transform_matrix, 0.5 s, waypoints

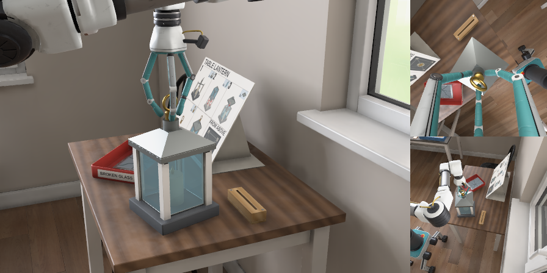R 365 -540 261, 0 0 -100, -37 93 0, 34, tips 0 -24 199, 21 12 200, -20 12 199. Base. Camera -696 -254 605, 89 -31 -35, -33 -94 -1
matrix: -0.928 -0.373 0.003 0.365 -0.373 0.928 0.002 -0.540 -0.004 0.001 -1.000 0.261; gripper: 0.034; thumb: 0.000 -0.024 0.199; index: 0.021 0.012 0.200; middle: -0.020 0.012 0.199
base: 0.000 0.000 0.000

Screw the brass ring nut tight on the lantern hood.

matrix: -0.034 -0.999 0.004 0.364 -0.999 0.035 0.001 -0.540 -0.001 -0.004 -1.000 0.261; gripper: 0.035; index: 0.021 0.011 0.200; middle: -0.020 0.011 0.198
